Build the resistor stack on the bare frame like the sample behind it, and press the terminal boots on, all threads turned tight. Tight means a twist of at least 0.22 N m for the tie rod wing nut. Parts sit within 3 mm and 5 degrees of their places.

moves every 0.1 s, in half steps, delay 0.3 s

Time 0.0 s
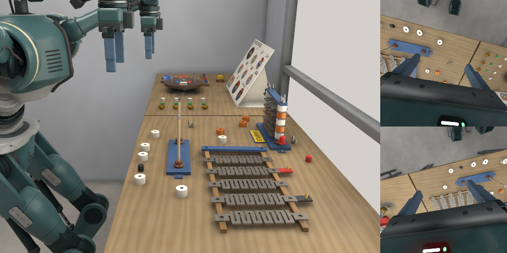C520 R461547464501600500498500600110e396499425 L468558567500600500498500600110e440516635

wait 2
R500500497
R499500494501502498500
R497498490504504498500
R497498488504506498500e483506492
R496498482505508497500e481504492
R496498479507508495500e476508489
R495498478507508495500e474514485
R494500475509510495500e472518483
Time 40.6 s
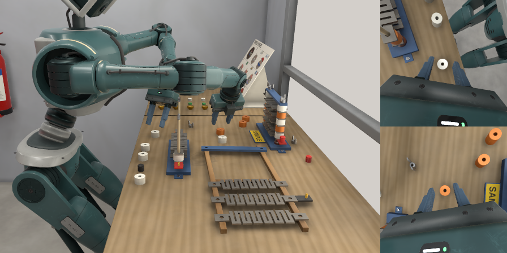C520 R532618572486587548596500528046e503557481 L471618561476586456412500548046e471549656

R500538500 L499536502
R498522499 L499522502
hold
hold
R500500500500500500460 L500500500500500500460
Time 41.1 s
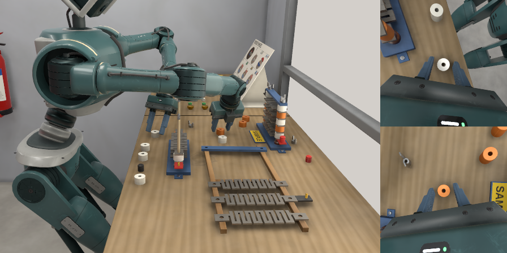C520 R532626572486587548596500528046e503562482 L471626561476586456412500548046e473553655

R502500501500500500460 L500500500500500500460
R500500500500500500460 L500500500500500500460
R500500500500500500466
hold
R500500500
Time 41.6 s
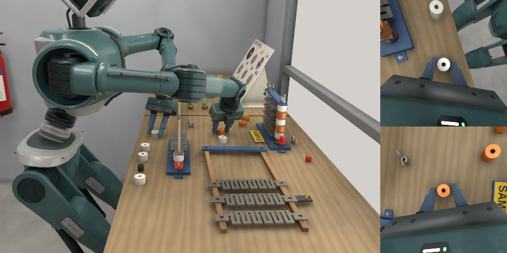C520 R532627572486587548596500528034e503562482 L471627561476586455412500548031e473553655

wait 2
R500496500 L500496500
R500482497 L501480498
R497466490e501472486 L507460495500496500500
R492456471 L518438486500488500500
R485454448 L533422478500478500500
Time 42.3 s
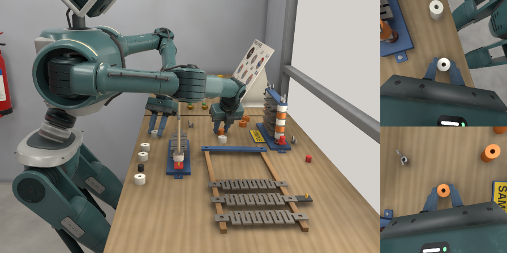C520 R532627572486587548596500528028e503562482 L471627561476586455412500548029e473553655

R480452428 L545412469500472500500e503448490
R476450415 L550408466500468500500e505444484
R474448411 L551404464499466502500e506446479
R471444414 L551406464499466502500e506448477
R469440417 L550410466498468499500e505450474
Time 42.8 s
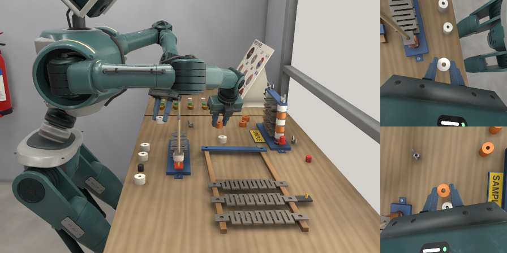C520 R530618564487587548596499528028e502554470 L476613557481586453407500537029e473545654

R466436420 L545418469498470499500e503452474
R465430424 L537434476500476500500
R464428429 L526454483500484500500
R463432428 L513476490500492500500
R461436423
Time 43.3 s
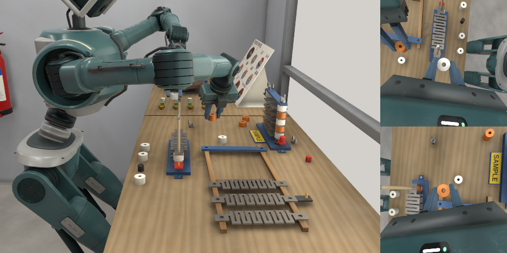C520 R522601539487587548596499528028e493545447 L490586547497586449400500506029e474531648

R460444418 L500500500
R460456412e432496434
R459470407e425506433
R461480403e425514441
R463492408
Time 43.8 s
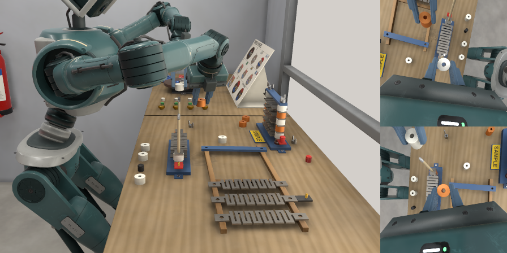C520 R511584519487586548596499527028e479540428 L494580545501586450400499498029e474527645

R466500414
R475504432
R483502451
R491502475
hold
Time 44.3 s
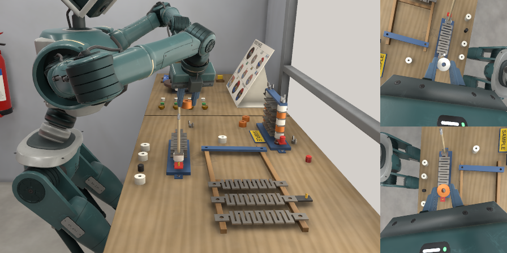C520 R501579495487586549596500527028e459545413 L494580545500586450400499498029e474527645

hold
hold
hold
R495504516 L499506482
R490510533 L499512466
R490512533 L500514464
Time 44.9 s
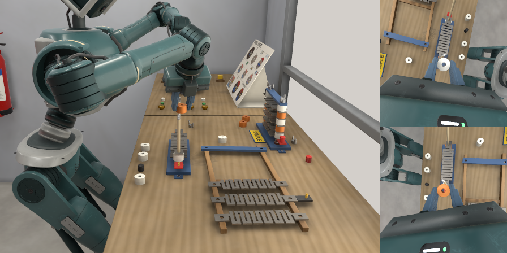C520 R498580489486587548596500528028e453547410 L494580545501586450400499498029e474527645

R493510525 L500512474
R494510513 L500512487
R498512506 L500512497
R500512500 L500512500
R500512500 L500512500
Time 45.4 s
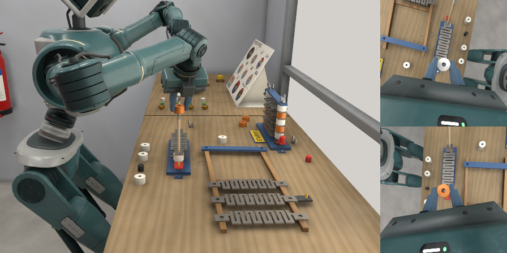C520 R496582495486587548596500528028e456546411 L494583538500586450400499498029e479526639

hold
hold
L500500500
hold
R500500500501500498500
